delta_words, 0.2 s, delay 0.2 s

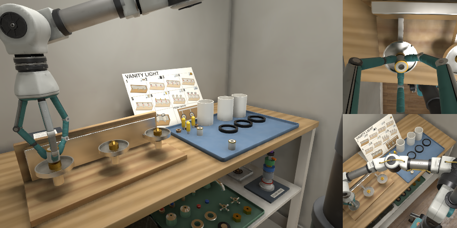R -301 238 459, 0 100 0, 99 0 15, 20, tips 0 -14 198, 14 9 199, -15 11 198. Base. Camera 369, -1 30 95, 100 3 0

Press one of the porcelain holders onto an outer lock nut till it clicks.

R right 1 down 17 tipaway 0 open 18t500529487i458477477m540475477 B500500500
